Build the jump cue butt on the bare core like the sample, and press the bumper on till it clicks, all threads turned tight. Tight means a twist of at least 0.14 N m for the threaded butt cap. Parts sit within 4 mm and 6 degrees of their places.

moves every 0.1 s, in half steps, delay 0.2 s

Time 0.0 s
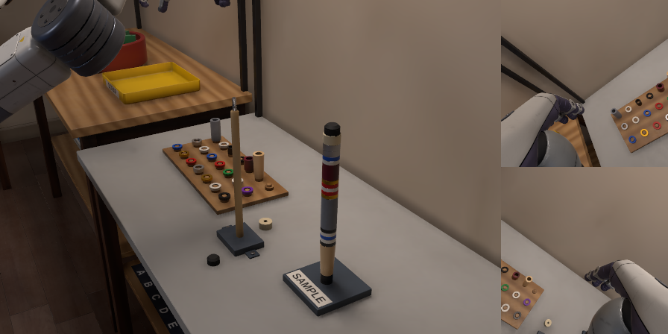C526 R468549532500600500588500547096t515488623i521606624m504606625r487607622l472604602e437543449 L418563608500600500412500453096t515512623i521394624m504394625r487393622l472396602e335551641

hold
B500497499
B500489495
B500479489
B500468484
B501458479
B501450476
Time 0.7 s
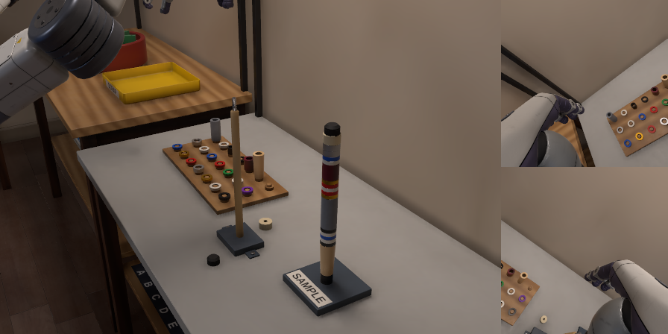C526 R472549521500600499590500544096t515488623i521606624m504606625r487607622l472604602e439543438 L424563599500600499410500456096t515512623i521394624m504394625r487393622l472396602e343551633

B502444473
B504438470
B506435468
B508433467
B508434467
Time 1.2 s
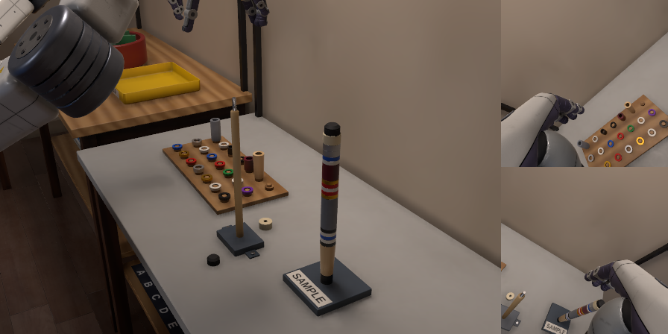C526 R489549477500600500594500535096t515488623i521606624m504606625r487607622l472604602e447543399 L449563559500600500406500466096t515512623i521394624m504394625r487393622l472396602e372551603

B509437469
B511441471
B512448474
B511455477
B509463481
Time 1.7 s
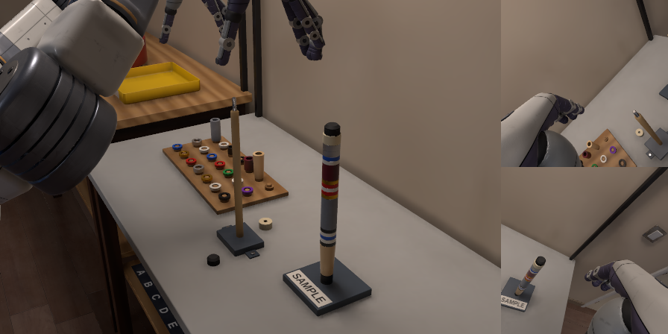C526 R504549429500600500597500523096t515488623i521606624m504606625r487607622l472604602e454543357 L474563516500600500403500477096t515512623i521394624m504394625r487393622l472396602e402551569

B507472486
B505482491
hold
hold
hold
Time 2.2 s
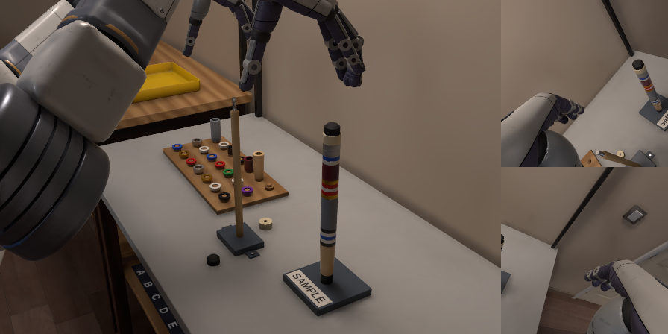C526 R510550410500600501598500519096t515488623i521606624m504606625r487607622l472604602e456543341 L484563498500600501402500481096t515512623i521394624m504394625r487393622l472396602e415551554

hold
hold
hold
hold
hold
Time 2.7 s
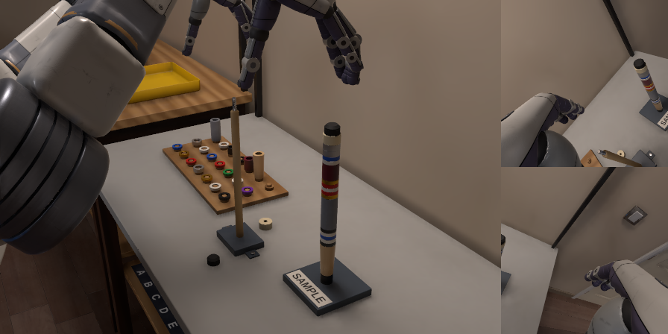C526 R510550411500600500598500519096t515488623i521606624m504606625r487607622l472604602e456543341 L483563499500600500402500481096t515512623i521394624m504394625r487393622l472396602e414551555

hold
hold
hold
hold
Li498500500m500512501r500507501l500501500
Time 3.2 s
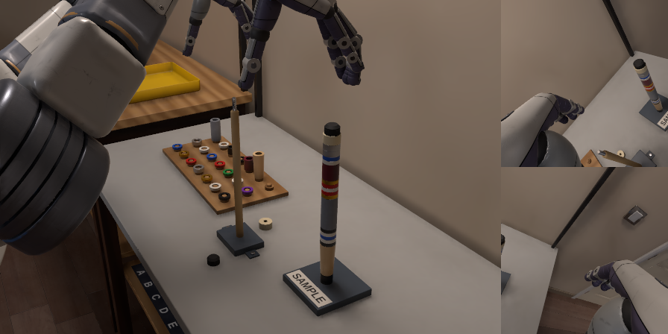C526 R510549411500600500598500519096t515488623i521606624m504606625r487607622l472604602e456543341 L483563499500600500402500481096t515512623i521394624m504394625r487393622l472396602e414551555

Li496500500m500543488r500533498l502518507
Li495500500m501559464r502562474l505549500
Lm502545454r502556453l507563475
Li498500500m502521464r503532451l505546453
Lm501505484r502508471l503518460
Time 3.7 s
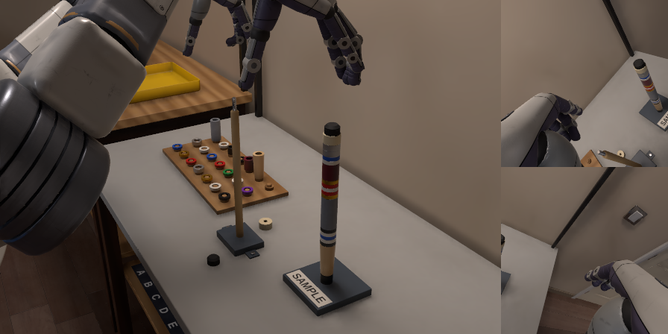C526 R510549411500600500598500519096t515488623i521606624m504606625r487607622l472604602e456543341 L483563499500600500402500481074t515512623i516395624m505452594r489453599l476444603e414551555

Lm501502493r500501490l500501479
Lm500500496l501499496
L500508510500498498500t500490501i500510501m500500497r500499496l501499497
L499524531497492497500t500488501i500511501
L497544556493488496500t500486501i500513501
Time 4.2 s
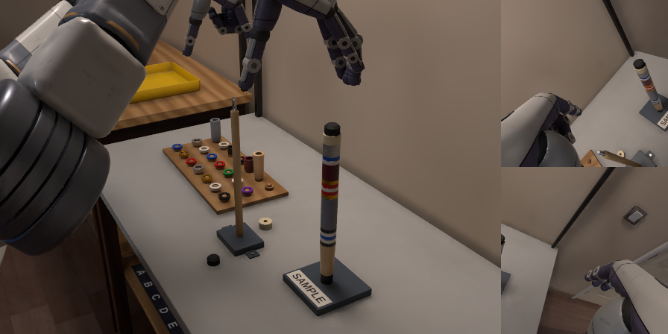C526 R510549411500600500598500519096t515488623i521606624m504606625r487607622l472604602e456543341 L483564500500600500402500481069t515510624i516397625m506456575r490460569l479462562e414552555

L497558577490484494500t500488500i500513500l500500499
L496566589490480494500t500487500i500514500
L497568591490480494500t500487500i500512500
L496568587490480492500t500493500i500502500
L496568587490480492500t500489499i500511499m500500498r500500499l500500499e430546533
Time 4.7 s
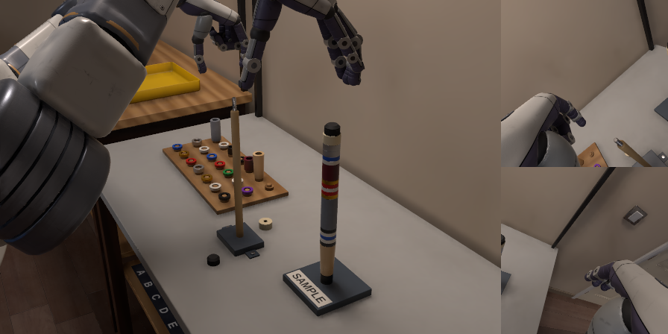C526 R510549412500600500598500519096t515488623i521606624m504606625r487607622l472604602e456543341 L483578519506600493406503466037t515489624i516419625m506456575r490460566l479461560e401565566

L496566587492480492500t500499500i500503500m500500499r500500499l500499500e430540527
L496566589492480492500t500498500i500504500r499500500l500499500
L498568587490480492500t501489498i501511498r500500499
L498568589490480494500t502470492i503529491m500500497r500500497l500500498
L496568589490480494500t500495500i500505500m500500501r501500500l500501500
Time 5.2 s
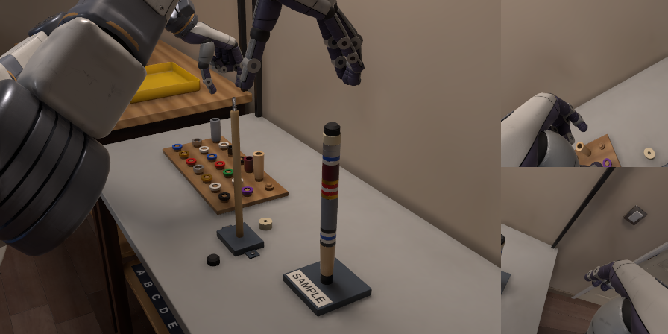C526 R510549411500600500598500519096t515488623i521606624m504606625r487607622l472604602e456544341 L482596541515598486414506449025t515481624i516427625m506456574r490460566l479460559e384577573

L496568587490480492500t499510502i498488503r500500501
L496568587492480492500m500500502
L496568587492480492500
L496568587490480492500i500497500
L496568589490480492500
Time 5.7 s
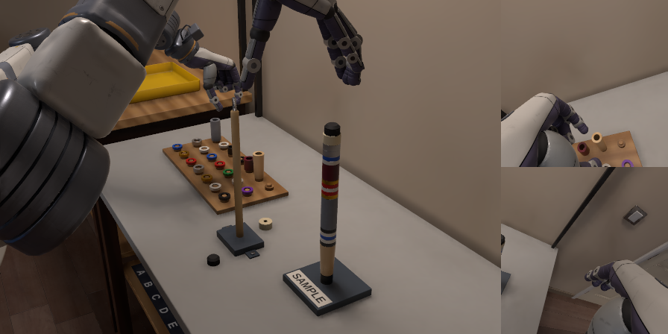C526 R510549411500600500598500519096t515488623i521606624m504606625r487607622l472604602e456544341 L482614564524595481425506434025t515481624i515426626m506456574r490460566l478461559e371583575

L496568589490478492500
L496568587492478492500
L496570587492480492500
L496568587492480492500
L496566587490480492500
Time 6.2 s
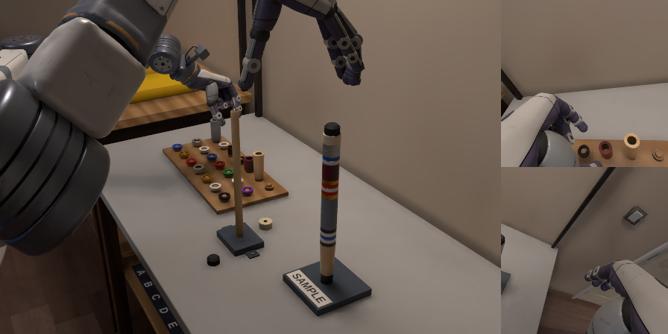C526 R510549411500600500598500519096t515488623i521606624m504606625r487607622l472604602e456544341 L481632587534591478439504421026t515482624i515425626m506456574r490460566l478461559e366586575

L496568587490480494500
L497572577492482494500e523504503
L498580562495484495500
L497576542497490497500
L498566519498494499500
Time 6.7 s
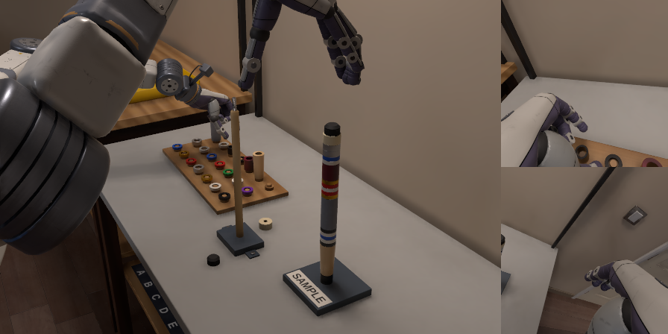C526 R510549412500600500598500519096t515488623i521606624m504606625r487607622l472604602e456543341 L481650608543587477452500412026t515482624i515425626m506456574r490460566l478461559e371588575

L499544506
L500520500
hold
hold
L500500500
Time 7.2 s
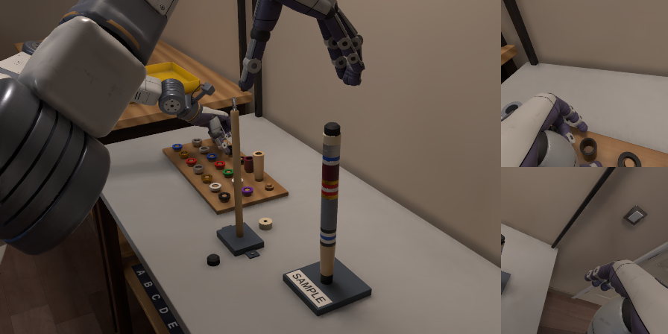C526 R510549411500600500598500519096t515488623i521606624m504606625r487607622l472604602e456543341 L481660611545587477455500411026t515482624i515425626m506456574r490460566l478461559e374590575

Lt500494500i500505500
L500502500t500487500i500512500
L498504499i500512500
Lt500489500i501513500
Lt500491500i500506500
Lt500498499i500505498
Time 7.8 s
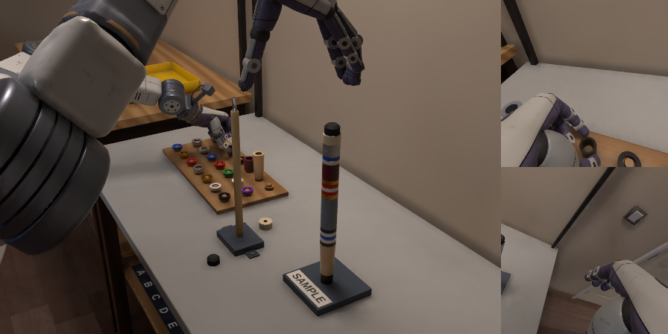C526 R510549411500600500598500519096t515488623i521606624m504606625r487607622l472604602e456543341 L480661610545587477455500411010t515471624i515435626m506457574r490460566l478461559e374591575

Lt501492497i501510496m500500497r500500498l501499498
Lt502487495i503515494r500500497
L500498500i502513496m500500497l501499497
L501474494500502500500t501485495i502513496m500500497r500500497
L501446485t500487496i501511497m500500497r500500497l500500498
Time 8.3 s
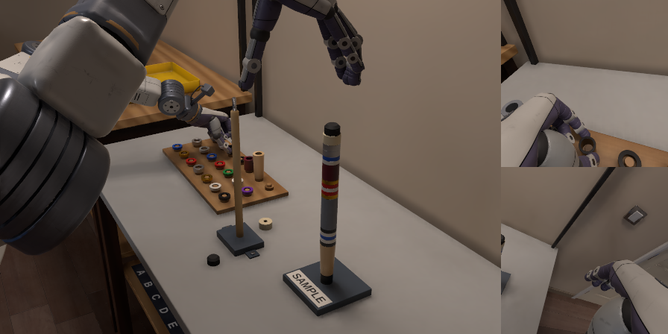C526 R510550411500600500598500519096t515488623i521606624m504606625r487607622l472604602e456543341 L480661610544587477455500411008t515471624i516438625m506456572r490460564l479460558e374590575

L504428458500506500500t500492498i501508498m500500497l500500498
L506426431500510500500t500494499i501507499m500500497r500500497l500500498
L507424414500512500500i501507498m500500497l500499498
L508426410500514500500t501492498i501509498m500500497r500499498l500499498
L508426410500514500500t501490497i501510497m500500497r500499498l500499498
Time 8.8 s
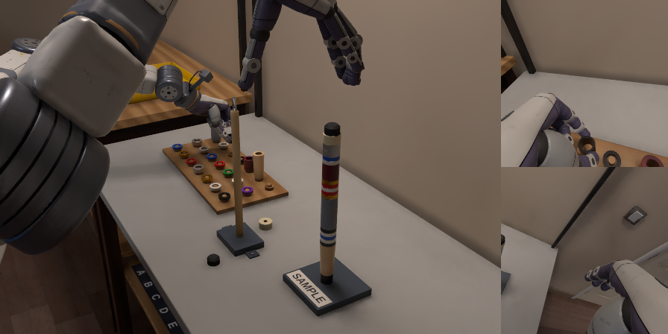C526 R510549411500600500598500519096t515488623i521606624m504606625r487607622l472604602e456543341 L481646600543587475450500413009t515470624i515437626m507456567r490460560l479460554e367587575

L506428412500512500500t502488497i502510497m500499498l500499498
L508426412500512500500t501490497i501509497m500499498r500499498
L508426412498514500500t501489497i502511497
L508428412498514500500t501488496i502512496r499499499
L508428412500512500500t501486496i502514496r499499499
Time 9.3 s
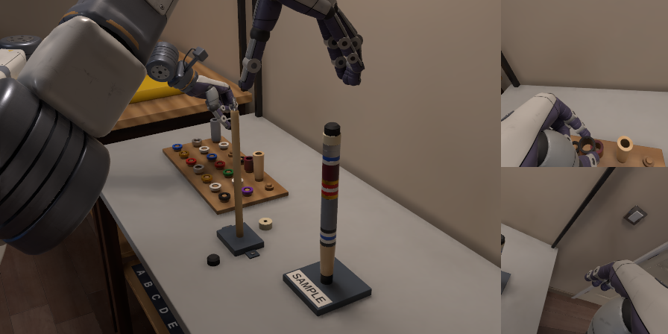C526 R510549411500600500598500519096t515488623i521606624m504606625r487607622l472604602e456543341 L483626577540587471441501419009t515470624i515437625m507455564r490459557l478458552e365585575

L508428412500512500500
Re498500500 L508428412498514500500i502514495r500499499e531484501
L506428412498514500500
L507426414500512500500
L508428412500512500500t501487496i502512496
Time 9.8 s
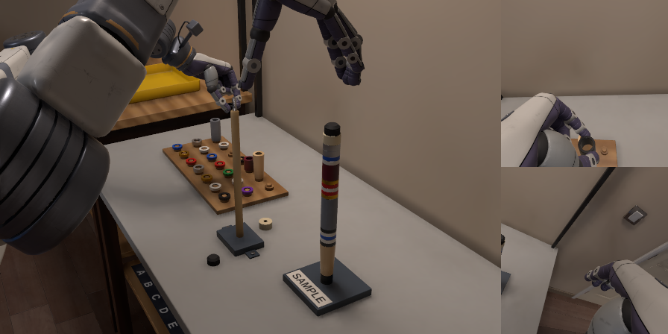C526 R510550411500600500598500519096t515488623i521606624m504606625r487607622l472604602e456543341 L484607553537587466432500427009t515470624i515438625m507455563r490458556l478458551e372582575

L508428412500512500500t501489497i502511497
L508426412500514500500t501490498i502510498
L507428414498514500500t500492498i501508498e556462487
L505440427498510500500t500493499i500507498
L505452441500508500500t500494499r500500501
